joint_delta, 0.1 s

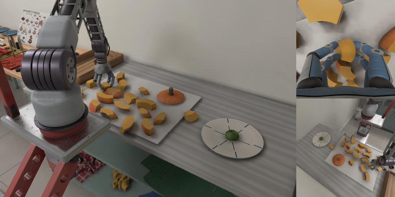R joints -32 61 91 0 28 46, 705 315 41, 0 0 -100, 97 -25 0, 35, tips 18 -26 146, 18 25 146, -18 25 146, -18 -25 146. Torso joints 552. Base. Camera -193 -627 751, 69 49 -54, 57 -82 -2

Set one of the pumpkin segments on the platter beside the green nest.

R500490505499504501484t500513495i500482494m500483494r500519493 B500500500
